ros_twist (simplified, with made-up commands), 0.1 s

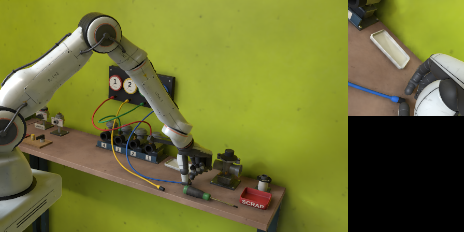R 568 -424 14, -2 -14 -99, 98 -18 1, 8, tips 24 46 155, 25 87 157, 9 62 105, -14 58 94, -30 56 85. Base. Camera -766 -673 724, 92 23 -32, 27 -96 7

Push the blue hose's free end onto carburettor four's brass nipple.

twist: {linear: {x: 0.005, y: 0.018, z: -0.037}, angular: {x: 0.05, y: 0.00, z: 0.00}}
gripper: {position: 0.003}
thumb: {thumb_x: -0.001, thumb_y: 0.014, thumb_z: 0.001}
index: {index_x: -0.005, index_y: -0.024, index_z: 0.001}
middle: {middle_x: 0.000, middle_y: 0.000, middle_z: 0.000}
ring: {ring_x: 0.000, ring_y: 0.000, ring_z: 0.000}
little: {little_x: 0.000, little_y: 0.000, little_z: 0.000}
cmd_vel: {linear: {x: 0.000, y: 0.000}, angular: {z: 0.00}}
